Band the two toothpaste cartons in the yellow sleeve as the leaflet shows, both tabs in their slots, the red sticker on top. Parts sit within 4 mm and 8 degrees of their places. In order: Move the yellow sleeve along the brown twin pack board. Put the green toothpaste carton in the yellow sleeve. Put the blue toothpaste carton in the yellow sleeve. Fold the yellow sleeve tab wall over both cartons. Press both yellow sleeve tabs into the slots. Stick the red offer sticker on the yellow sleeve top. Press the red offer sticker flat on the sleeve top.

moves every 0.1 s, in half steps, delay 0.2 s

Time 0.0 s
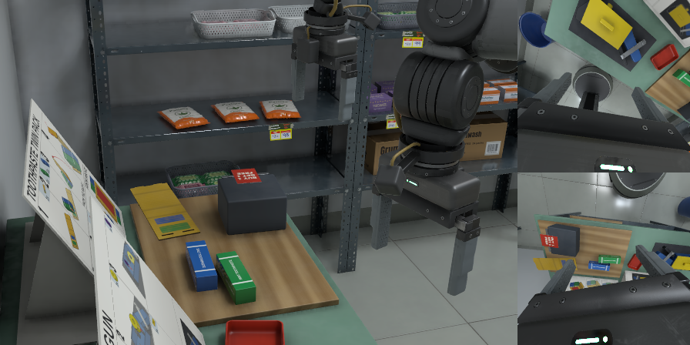C525 R523596532500600500558500419110e546507588 L544609428500600500441500581110e601532406

hold
B501500494
B505500480
R501500502 B510500462
L495500504 B514499448
B515499439
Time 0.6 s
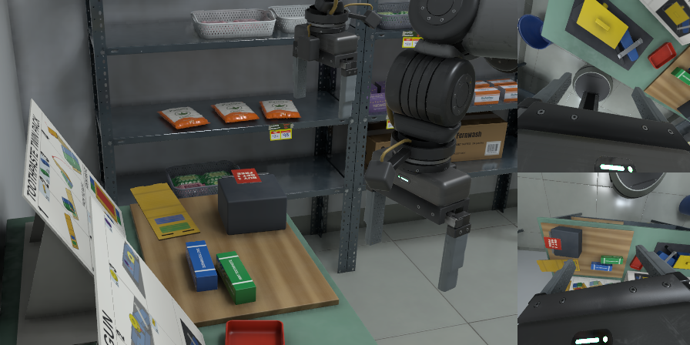C525 R524596536500600500555500417110e547507590 L541609431500600500445500583110e598532407

R497502505 L497500505 B515499439
B514499446
B511500457
R503498495 B506500476
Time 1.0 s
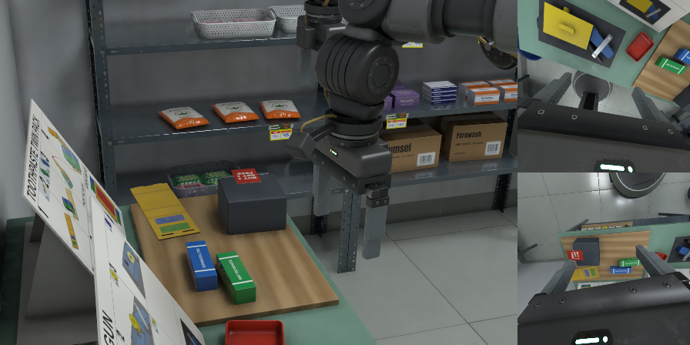C525 R525597556500600500540500408110e558507604 L523609451500600500460500592110e577532416

L503500495
R500498494 L502500493
L503500495
hold
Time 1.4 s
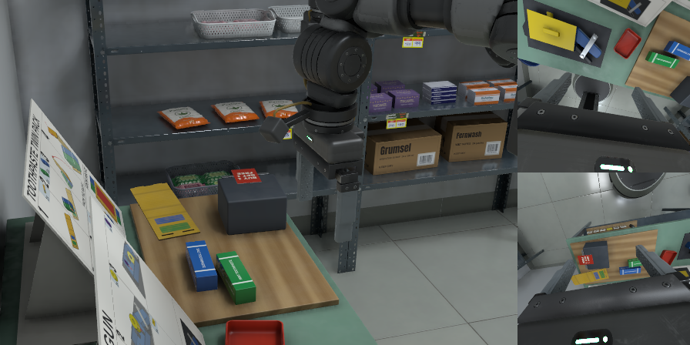C525 R527597563500600500534500406110e564507611 L519609458500600500466500594110e568532421

R501500502
hold
hold
hold
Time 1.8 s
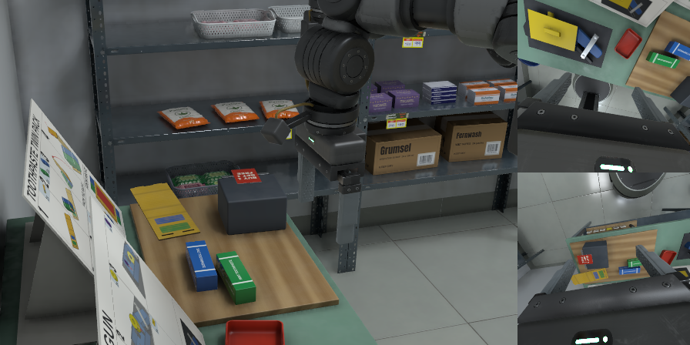C525 R527596562500600500534500406110e564507610 L519609457500600500465500594110e568532421

hold
hold
R499500504498500501500
R499498509
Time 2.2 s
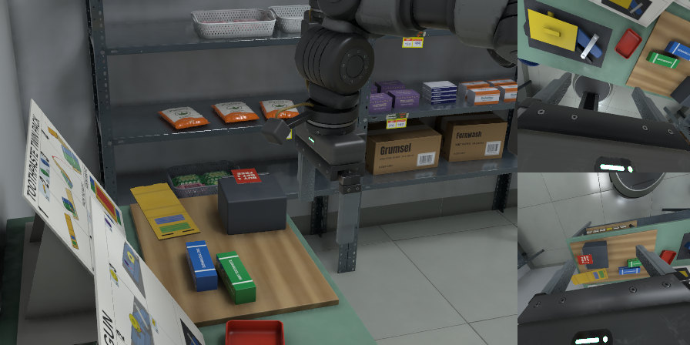C525 R527596562500600500534500406110e564507610 L519609457500600500465500594110e568532421

R498496513496500501500
R499496517494502500500e518508522
R499496522492502501500e524510528
R497496524490500501500e527514531
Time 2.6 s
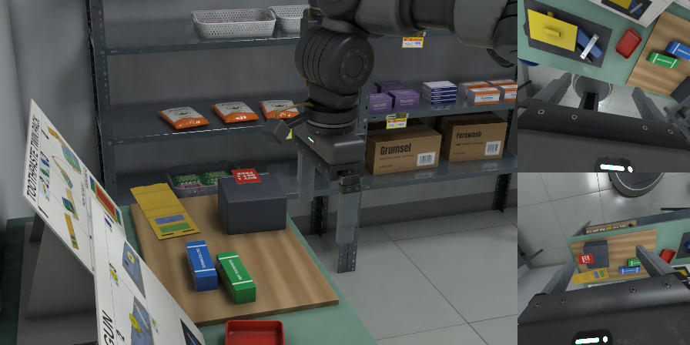C525 R527596564499600498534498406110e565508612 L519609457500600500465500594110e568532421

R499498528488500502500e529520537
R501500529488500502500e530526540
R501502529486500503500e532532544
R501506527484498501500e532540546
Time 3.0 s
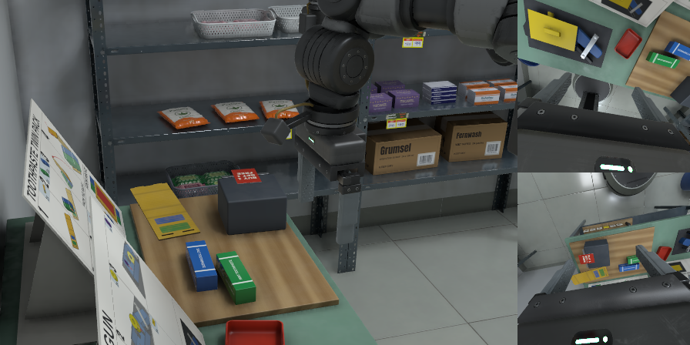C525 R527595569499599490534491406110e570511619 L519609457500600500465500594110e568532421

R500510525480496503500e532546546
R501514523480494503500e530552547
R502518518478492503500e528560546
R502522512475488502500e523566543
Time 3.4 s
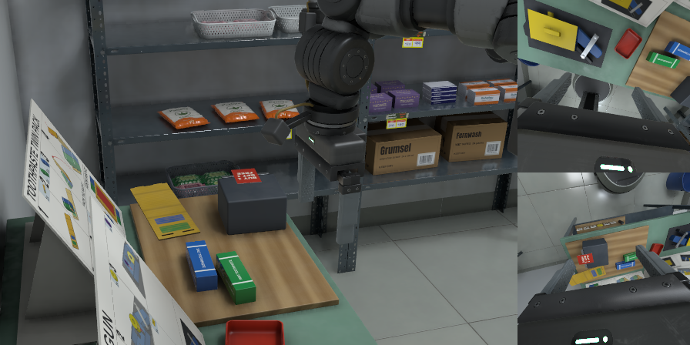C525 R527597575497597477536479409110e577519628 L519609457500600500465500594110e568532421

R499526504473486503500
R498528494474482504500
R497530484473480507500e501584529
R496532474471478508500e493590523
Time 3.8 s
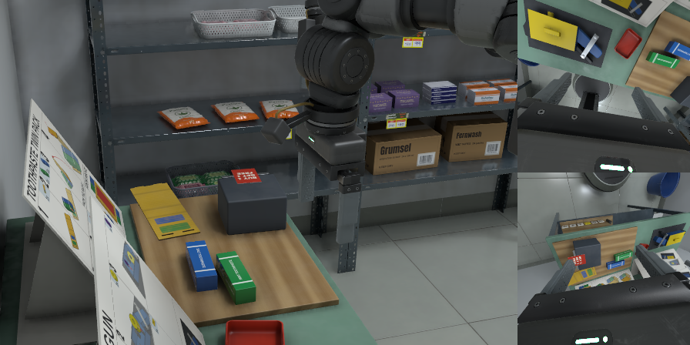C525 R527602577498591460544464418110e582533637 L519609457500600500465500594110e568532421

R494532462471474508500e482590516
R492530452472470509500e472582505
R489528442472466511500e461580496
R488522432473462513500e449574487
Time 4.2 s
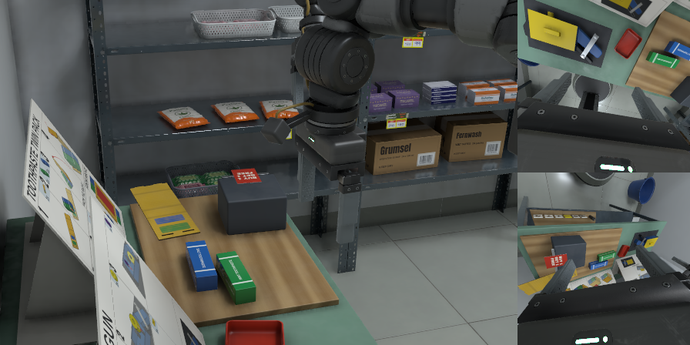C525 R526608571502581442559452435110e581550642 L519609457500600500465500594110e568532421

R488518426475460515500e444570478
R488512420476460516500e438558472
R489506415479458520500e432540466
R489500415482456521500e426530455
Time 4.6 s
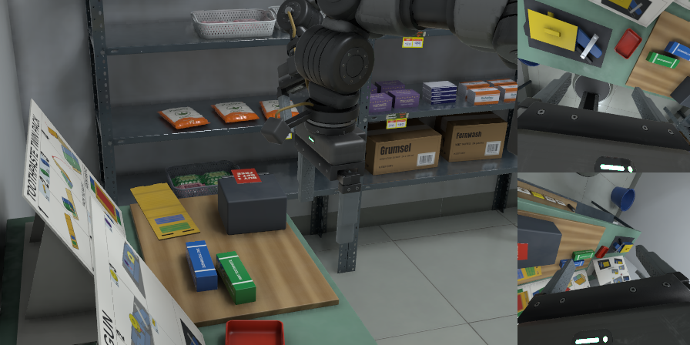C525 R523613557513570430578449464110e571566640 L519609457500600500465500594110e568532421

R491494415484454522500e422518448
R492492418486456521500e425502447
R492492425492458521500e428484442
R491494434498464520500e432472442
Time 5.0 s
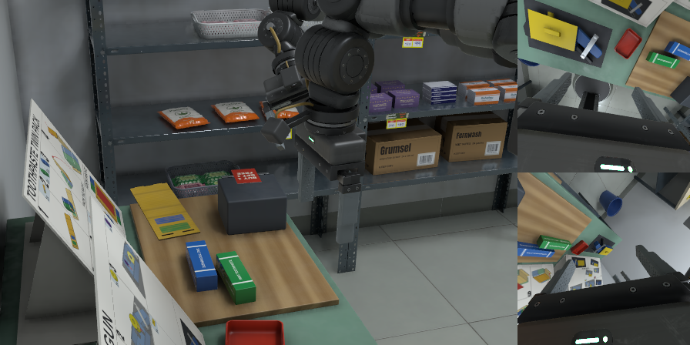C525 R521612540526563427591459497110e556573631 L519609457500600500465500594110e568532421

R487498447508472516500e437464443
R482506464515480514500e448456446
R475512481525490511500e456446445
R468516498532500506500e465440451
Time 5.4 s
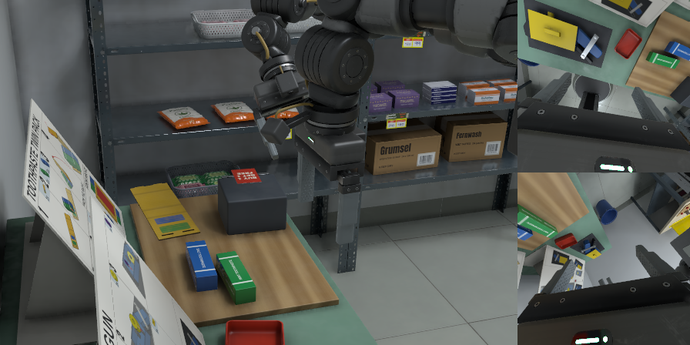C525 R519612528534568435594471519110e542568619 L519609457500600500465500594110e568532421

R460516513536508507500e472438454
R458514527538512506500e480436460
R456508538537516509500e487436462
R454502545537518511500e493436466
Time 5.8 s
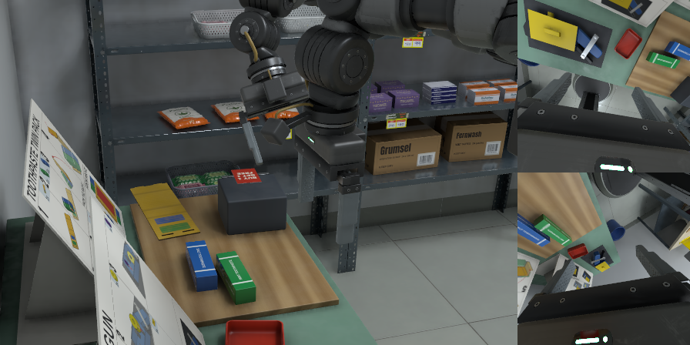C525 R511615528530582451595472512110e534556609 L519609457500600500465500594110e568532421

R455496549535518511500e499436471
R456490552534518512500e504438473
R457484554530518513500e507442477
R459478556528518514500e510444480
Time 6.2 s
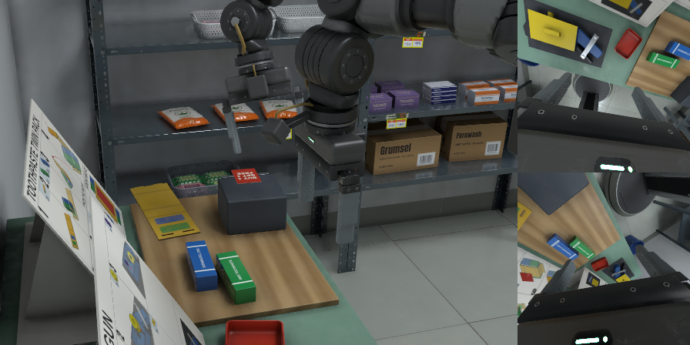C525 R502615537520593470597478494110e533543602 L519609457500600500465500594110e568532421

R465476554525518513500e511450482
R469474552523516511500e509458484
R473474547520514510500e510464486
R478476541518512509500e511466488
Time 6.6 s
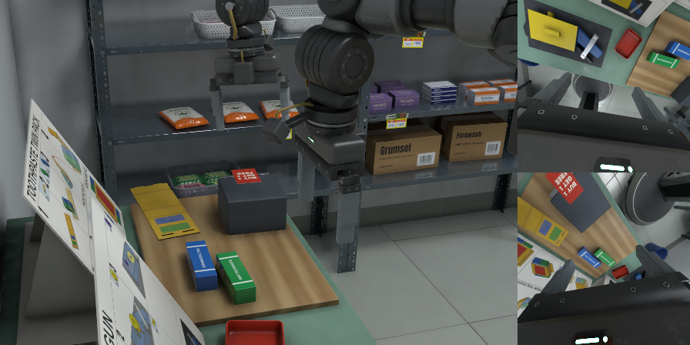C525 R494611549508599487597489478110e535532598 L519609457500600500465500594110e568532421

R482480534513510508500e509472491
R488482527511508507500e506480492
R492486520508506504500e505488496
R495492510505504503500e503492497
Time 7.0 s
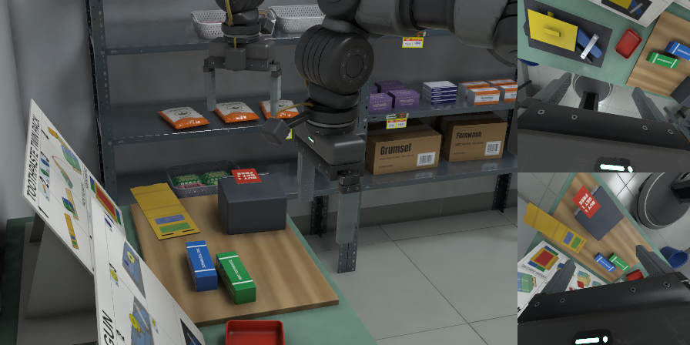C525 R490606557502600497595497470110e537525596 L519609457500600500465500594110e568532421

Re501496497
R500500500
hold
hold
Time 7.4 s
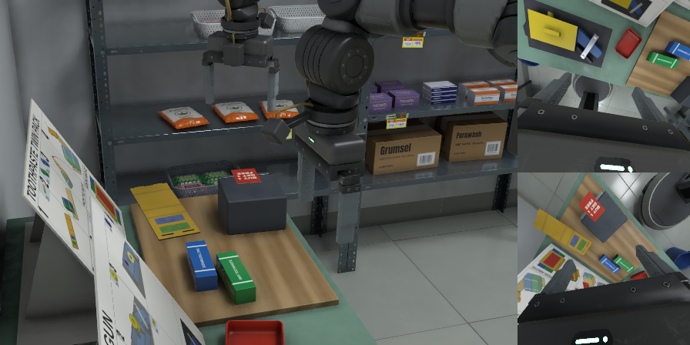C525 R489605559500600500595500467110e537524595 L519609457500600500465500594110e568532421

R494510500500496500488 L504508507501504504494e503498489
R487524498500490500500 L508522516503510509500e505496477
R473546496500482500500 L515544527506520517500
R460566494500474500500 L521562539508530525500e494542445
R448586494500466500500e458560474 L526580553511536532500e491568442
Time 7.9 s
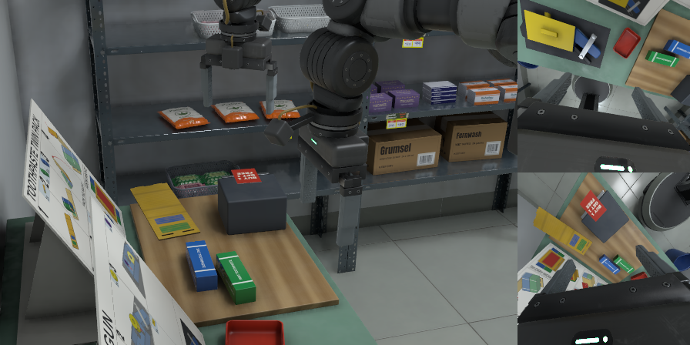C525 R488607559500600500595500470106e536525594 L520611459497600501468498595104e568532419

R441596492498462501500e454578471 L528588560511540539500e485586454
R439602495498460501500e455586466 L530592566508542542500e485588473
R439602495499458503500e457588459 L531590568504542545500e485584492
R439602495501458502500e460592448 L533592567501542546500e485580511
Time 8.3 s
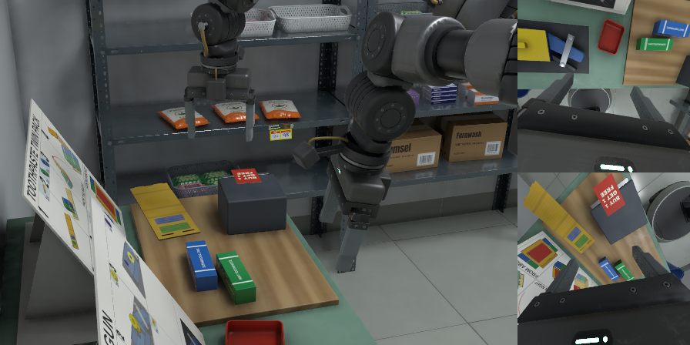C525 R478623557501600500600499492098e528536588 L525626468477597510493488599104e567544409

R439600495501460502500e465590438 L533590563498538545500
R445592493501462502500e471586432 L530584558497534543500
R451580493499468503500e477580438 L525570549497528537500
R466556494499478503500e488562451 L518548534496520527500
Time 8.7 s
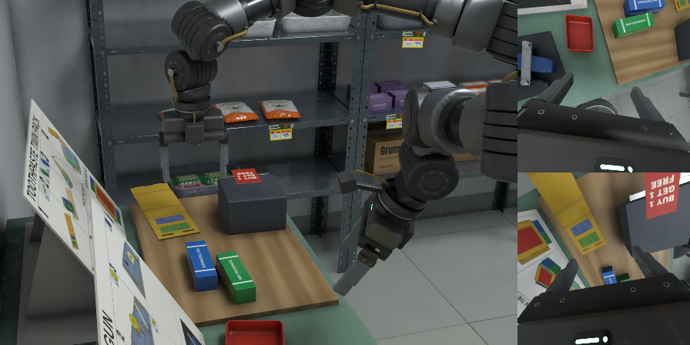C525 R466644557501600500598499521098e520554578 L531644482453586521526490596104e563560410

R480536498501486502500 L511532522497512518500
R489514499 L506514511
R496506499 L503506503499502504500
hold
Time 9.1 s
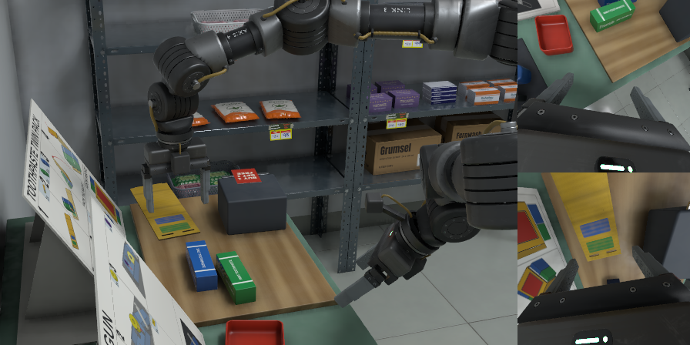C525 R458656556501600500593500537098e517567566 L535655490440575528541499591104e563573414

hold
L500500500
R500498500500498500500
hold
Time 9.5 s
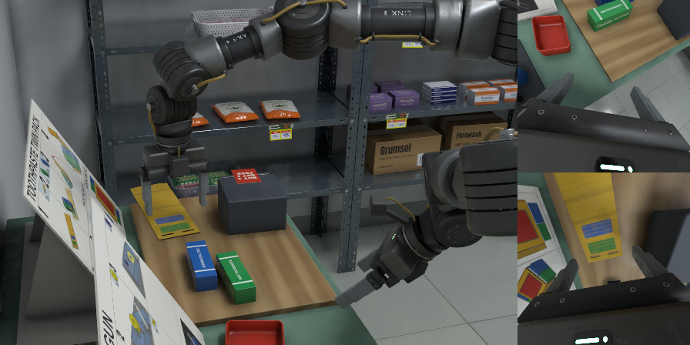C525 R458657556500600500593500538098e516568565 L535656490439574528542500591104e563575415

hold
hold
R499508498
R499518498
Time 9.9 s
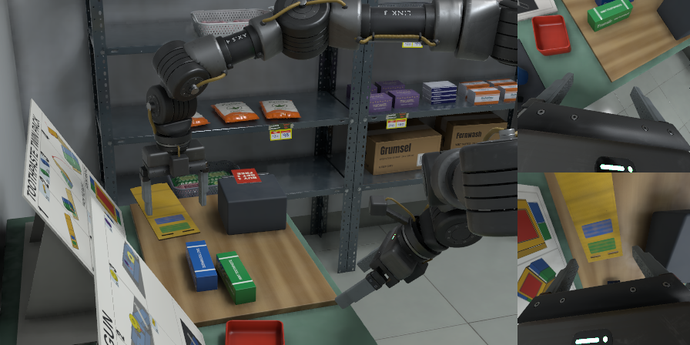C525 R458657556500600500592500539098e516568565 L535656490439574528542500591104e563575415

R499534496
R498544494
R499546496
R499538498
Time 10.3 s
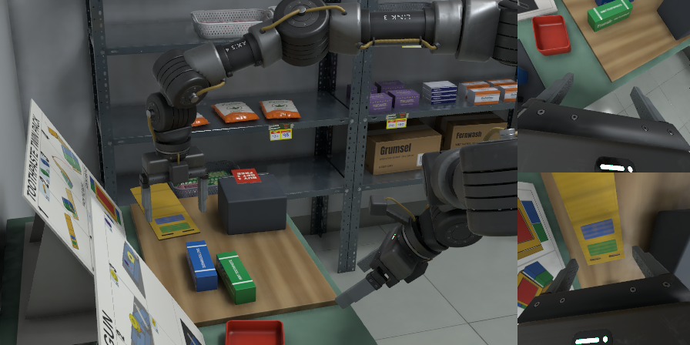C525 R457662555500600500592500539098e516570563 L535656490439574528542500591104e563575415

R499524498
R500512500501500502482
R500506500
hold
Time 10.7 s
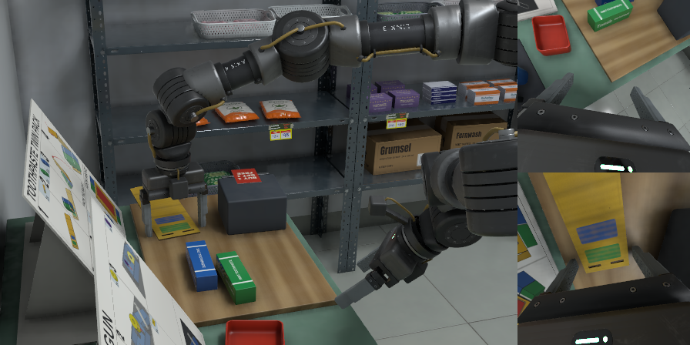C525 R457669555500600500592500539098e516577560 L535656490439574528542500591104e563575415

hold
hold
hold
R498504501500500500496
